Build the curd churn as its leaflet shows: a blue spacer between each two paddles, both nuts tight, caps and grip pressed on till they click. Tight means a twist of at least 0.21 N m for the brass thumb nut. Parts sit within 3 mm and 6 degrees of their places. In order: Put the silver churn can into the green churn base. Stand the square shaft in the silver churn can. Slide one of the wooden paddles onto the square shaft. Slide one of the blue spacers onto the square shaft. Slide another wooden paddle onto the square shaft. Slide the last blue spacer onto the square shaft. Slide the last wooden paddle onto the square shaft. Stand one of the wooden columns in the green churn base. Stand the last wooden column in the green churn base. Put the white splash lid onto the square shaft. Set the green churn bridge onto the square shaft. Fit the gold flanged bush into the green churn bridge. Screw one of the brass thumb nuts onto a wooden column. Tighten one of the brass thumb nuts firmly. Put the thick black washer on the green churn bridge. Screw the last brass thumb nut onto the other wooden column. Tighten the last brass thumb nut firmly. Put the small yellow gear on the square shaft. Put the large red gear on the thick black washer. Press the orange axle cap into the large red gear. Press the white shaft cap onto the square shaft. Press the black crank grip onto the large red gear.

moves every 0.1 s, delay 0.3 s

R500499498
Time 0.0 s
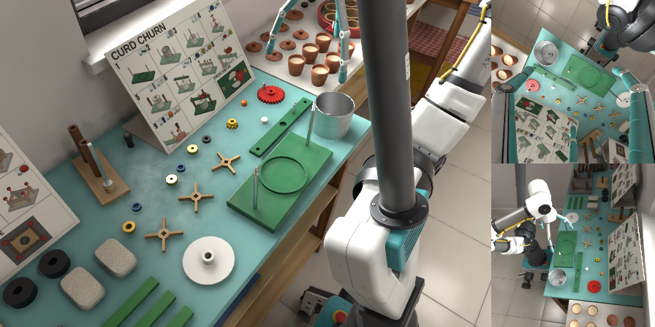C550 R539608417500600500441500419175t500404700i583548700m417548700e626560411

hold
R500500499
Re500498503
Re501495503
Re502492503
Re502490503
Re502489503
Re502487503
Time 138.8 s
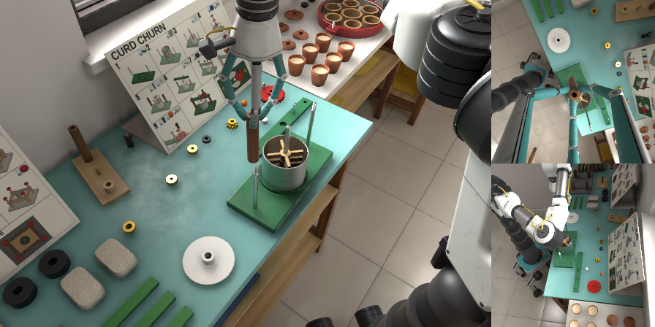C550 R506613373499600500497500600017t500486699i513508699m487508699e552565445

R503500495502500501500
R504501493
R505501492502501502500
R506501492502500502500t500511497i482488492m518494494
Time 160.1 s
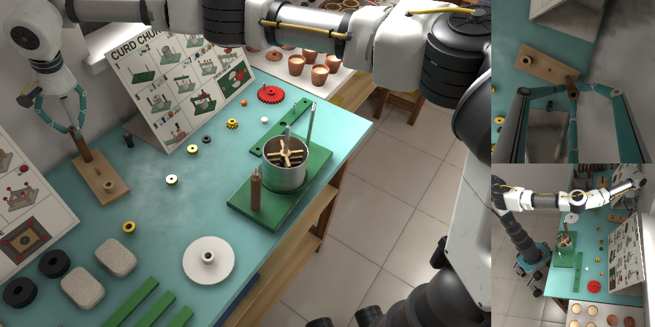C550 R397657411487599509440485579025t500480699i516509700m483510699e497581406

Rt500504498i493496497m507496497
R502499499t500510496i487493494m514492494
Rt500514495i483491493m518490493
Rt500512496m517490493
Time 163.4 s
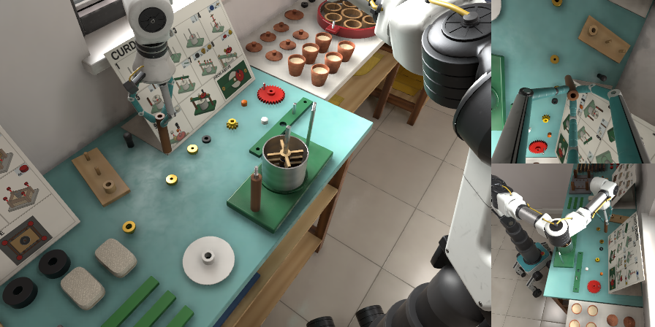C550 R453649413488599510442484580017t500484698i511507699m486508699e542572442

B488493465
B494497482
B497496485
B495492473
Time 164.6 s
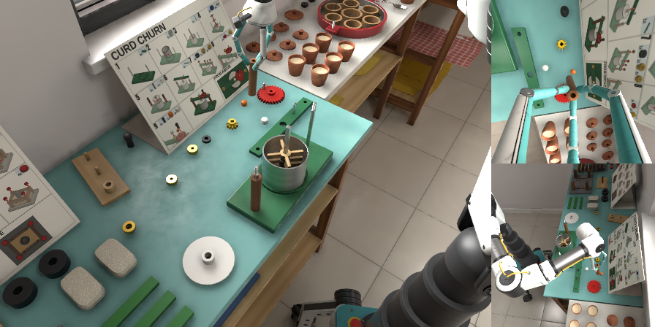C550 R510649471491599513472485595017t500484699i511507699m486508699e604572466

hold
hold
hold
hold
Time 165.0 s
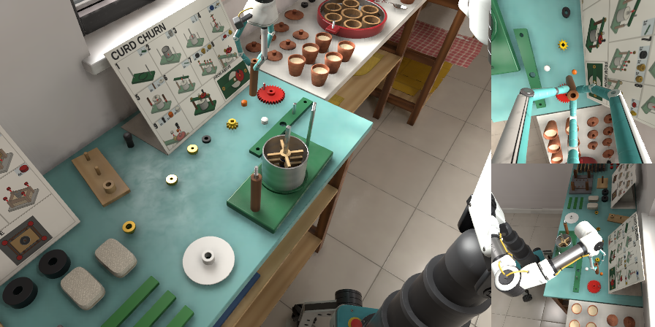C550 R509648467491599514472484595017t500484699i511507699m486508699e604572466

hold
hold
hold
R507491491500501500500i483495494m519491492
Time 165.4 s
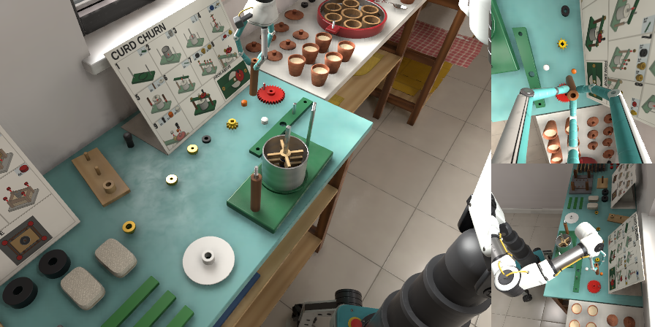C550 R509649469491599513472485595017t500484699i511507699m486508699e604572466

R513483482499502500500
R522474471498503499500
R528467463498504499500
R532464457497505499500
R534463454497505498500
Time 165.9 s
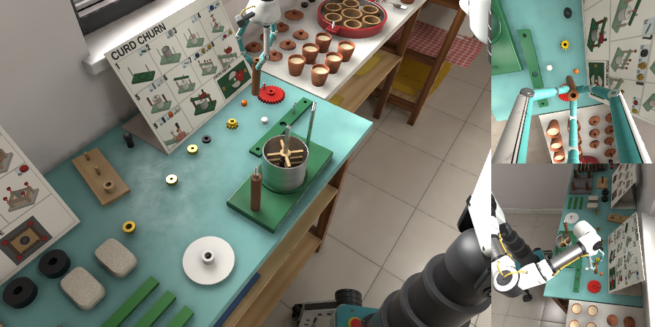C550 R511646466492599513473485595017t500485699i511507699m486509699e605571466

R535463453497505498500
R535463453497506498500
R535463453496506498500
R535463454496506498500
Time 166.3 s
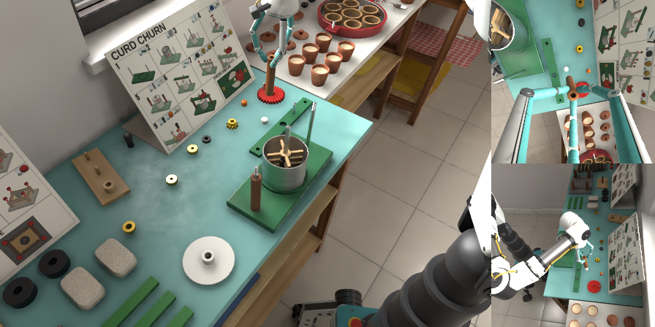C550 R522634451493599511478488597017t500485699i511507699m486509699e612567466

R534463454497506497500
R533464457497505497500
R528469463498504498500
R522475471498503498500
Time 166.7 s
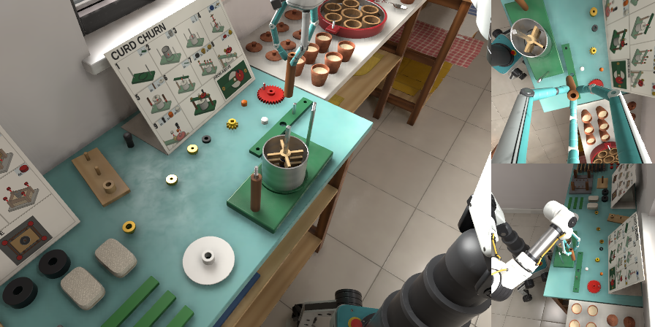C550 R533623436495600508484492598017t500485699i511507699m486509699e616565465

R514484482
R507491490
hold
hold
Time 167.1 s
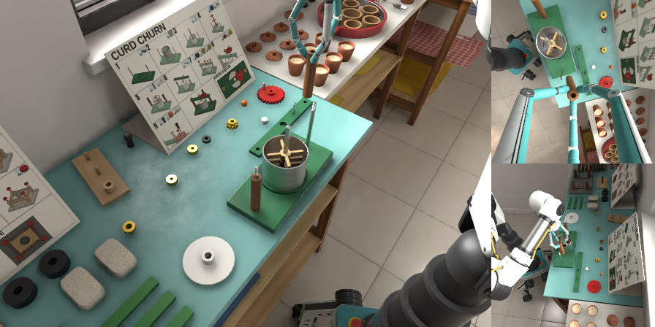C550 R540615427497600506488494599017t500485699i511507699m486509699e616565465

hold
hold
hold
hold
hold
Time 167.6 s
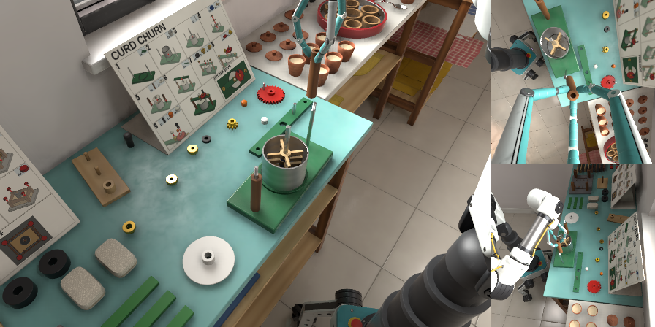C550 R541614425498600505488495599017t500485699i511507699m486509699e615565465

R500499499
hold
Rt499509497i484495495
R501499498
hold
Rt499504499i489497497m514493495
R502499497
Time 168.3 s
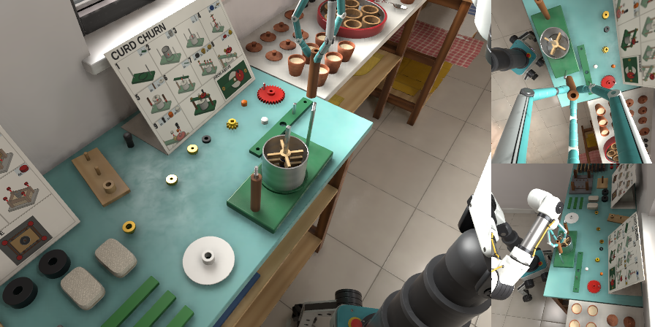C550 R541614425498600505488495599018t500485699i512507699m486509699e615565465

R505500493502500502500m516492493
R509502488504500503500t499505498m516491493
R511503485505500504500
R511503485505500504500
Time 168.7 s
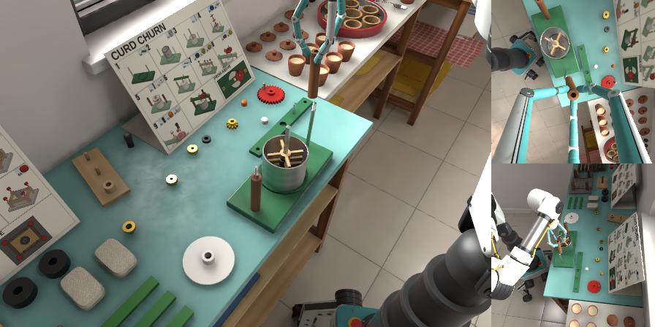C550 R541614425498600506488494599018t500484699i512507700m487509699e615565465

R507502488
R504500493
hold
hold
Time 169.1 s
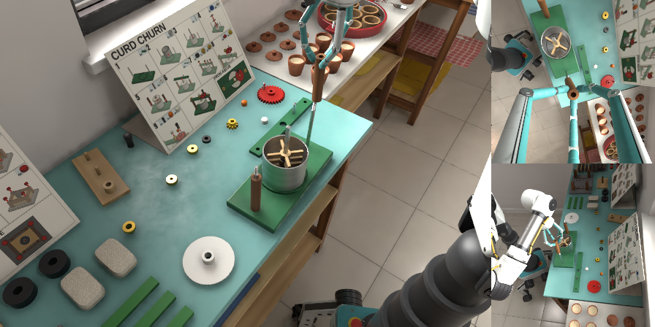C550 R544615421494599511489488599018t500484699i513507700m487509698e616564465

hold
R500499498
R498500498i487498496m514492495
R497502498
R497503499
R499505499
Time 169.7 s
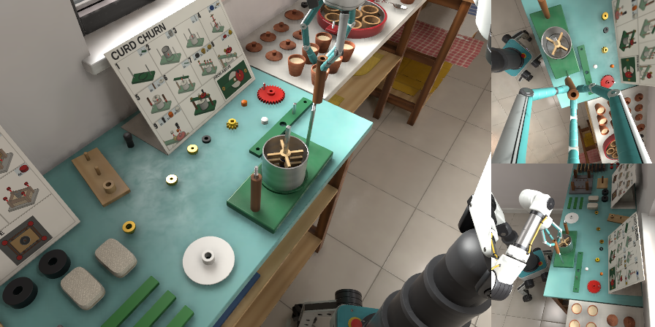C550 R544615421493599511489488599018t500484699i513507700m487509698e616564465

R500505498
R501505498
R501505498
R501505498
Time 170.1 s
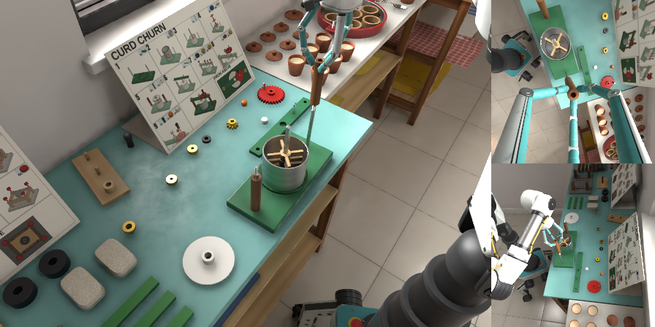C550 R543617421493599511489488599018t500484699i512507700m487509699e615565465

R501506498
R501506498
R501505499
R501504499
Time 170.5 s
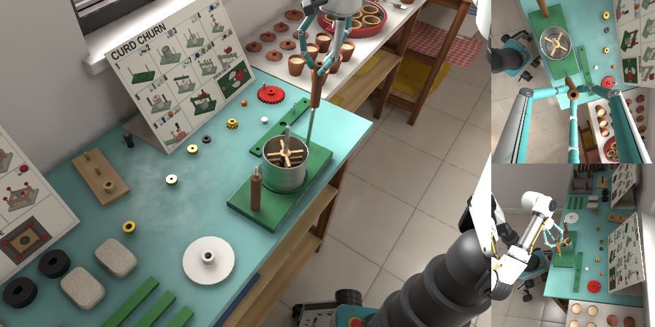C550 R543619421494599511489488599018t500484699i512507700m487509699e616565465

hold
hold
hold
hold
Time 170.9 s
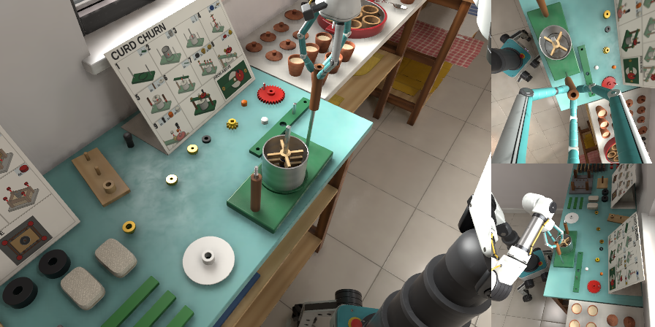C550 R543621421493599511489488599018t500484699i512507700m487509699e617565465

R500500498
R500502498
R500503499
R501504499
R501504499i486498495
R501505498
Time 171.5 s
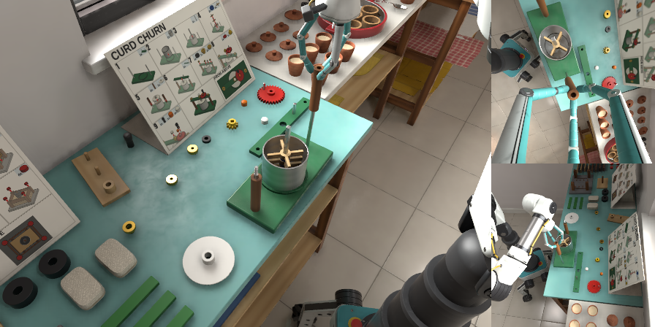C550 R543622421493599511489488599018t500484699i512507700m487509699e617565465

R501504498
hold
hold
hold
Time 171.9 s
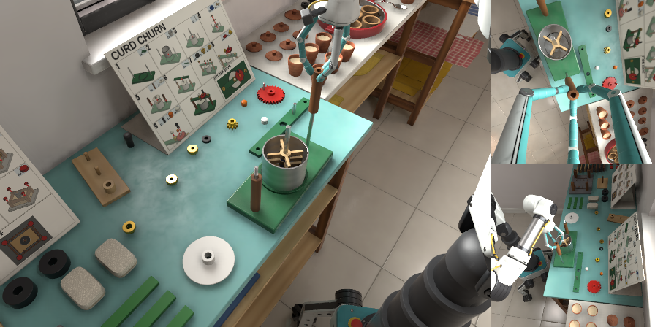C550 R543624421494599511489488599018t500484699i512507699m486508699e617564465

R501510498
R501521498500500501500
R502532499
R503538499500499502500
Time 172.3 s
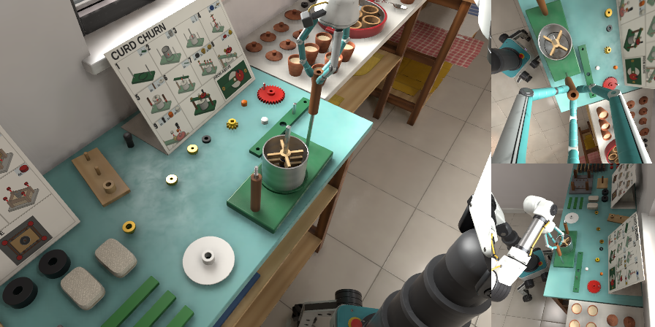C550 R543625421493599511489488599018t500484699i512507699m486508699e618564465

R503542499
R503543498500500502500m513493495
R503543498500500502500
R502542498i488497496m515492495
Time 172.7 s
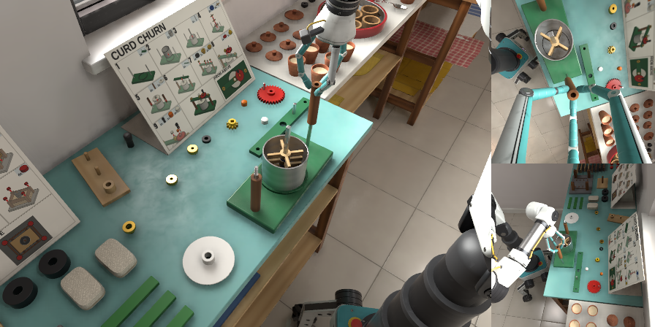C550 R543634421493599511489488599018t500484699i512507699m486508699e620564465

R503537498
R502529498
R502518499500500501500
hold
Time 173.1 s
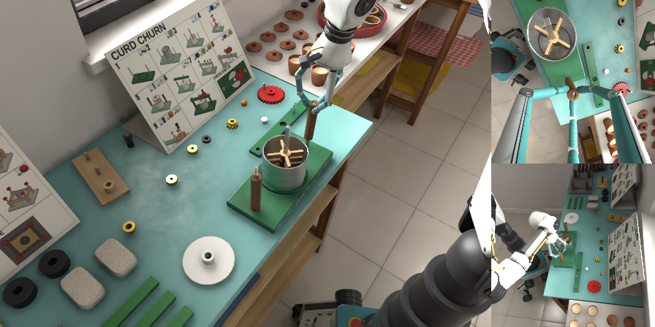C550 R544648421491599511489488599018t500484698i511508699m486508699e621564465

hold
hold
hold
Rt500503499i494498498m508497497
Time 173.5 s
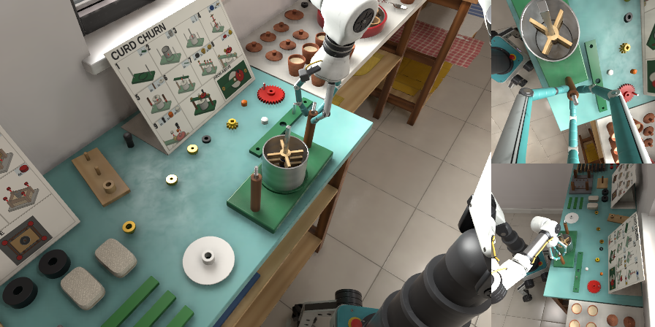C550 R544655421490599511489488599018t500484698i511508699m486508699e620565465

R501499498t500501500i500500501m500500501
Rt500499500i501501500m499500500
Rt500498500m499500500
Rt500497500i501501499m498501499
Rt500497500i502501500
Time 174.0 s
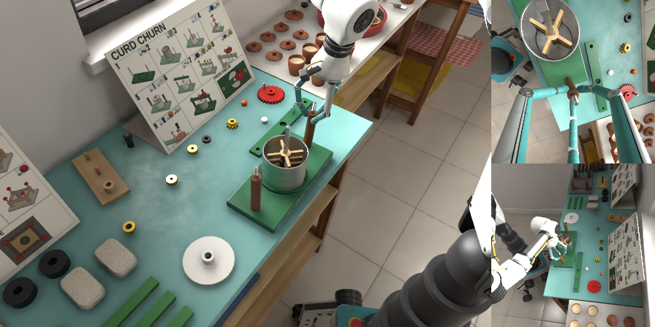C550 R544655421490599511489488599020t500483699i513508700m485509700e620564465

Rt500496500i506504500m496502500
Rt500497501i506503500
hold
hold
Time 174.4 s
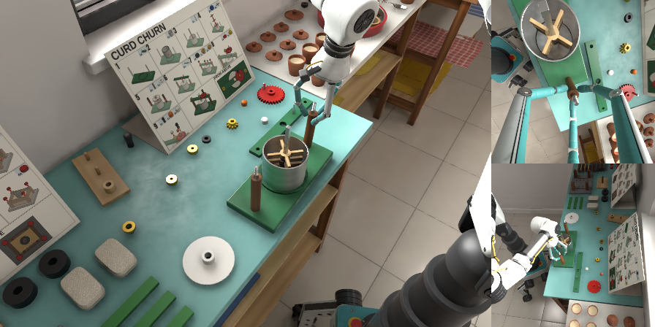C550 R544655421490599511489488599025t500480699i514509699m483510699e620564465

R500491499e508499500
R500477499e511498499
R500465498
R501458498t500499500
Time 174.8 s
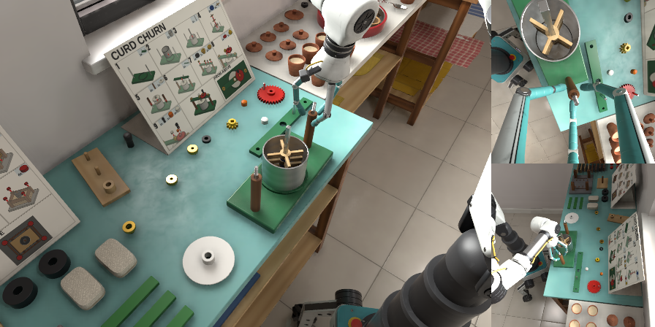C550 R544655421490599511489488599033t500477700i520512699m480511699e620564465

R494459494
R483464489499500500500
R468472480499500499500t500499500i501500500m499501501
R454479472498500498500
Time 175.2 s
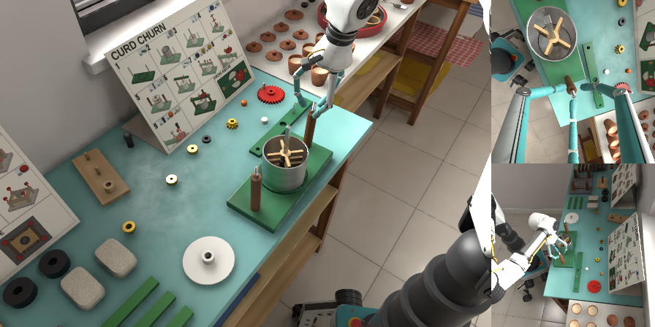C550 R544645421490599511489488599034t500477700i520512699m480511699e622564465

R445486464t500499500i501500500m499501500
R440493458498500498500
R441500453498500498500i501501500
R444506450498500498500m499500500e417524478
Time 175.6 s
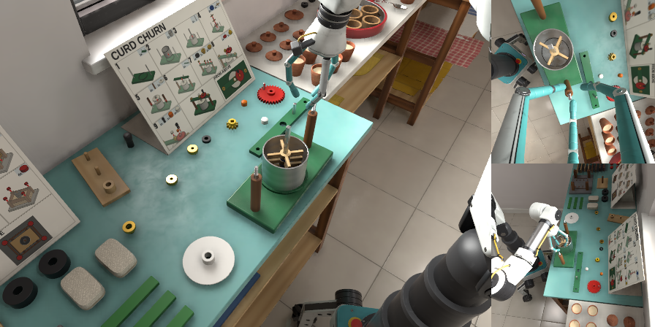C550 R536637416491599510489489599036t500476700i521512700m479512700e610568466

R447512447t500499500i501501500e424521474
R451516446499500499500i501500500
R454521444498500499500
R458524443498500499500
